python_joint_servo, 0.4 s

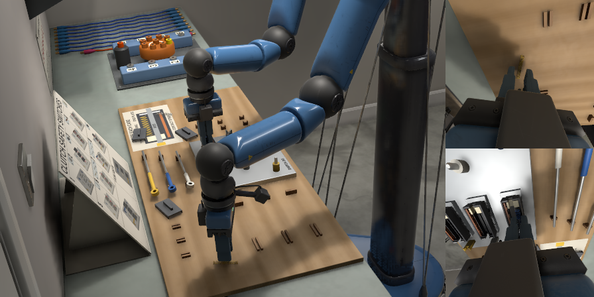R joints -31 19 87 0 -105 -60, 484 23 80, 0 0 -100, 100 1 0, 7. L joints 27 30 64 0 -94 -48, 553 458 49, -1 0 -100, -35 -94 0, 20. Torso joints 782. Base. Camera 754 1454 890, -19 -84 -50, -96 26 -8
right.servo_j([-0.533, 0.329, 1.513, 0.001, -1.841, -1.053])
right.gripper.move(0.007)
left.servo_j([0.471, 0.519, 1.116, -0.007, -1.637, -0.831])
left.gripper.move(0.020)
torso.move(0.782)
base.move(0.000, 0.000, 0.000)

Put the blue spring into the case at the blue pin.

right.servo_j([-0.531, 0.327, 1.514, 0.003, -1.839, -1.053])
right.gripper.move(0.006)
left.servo_j([0.468, 0.520, 1.103, -0.011, -1.620, -0.827])
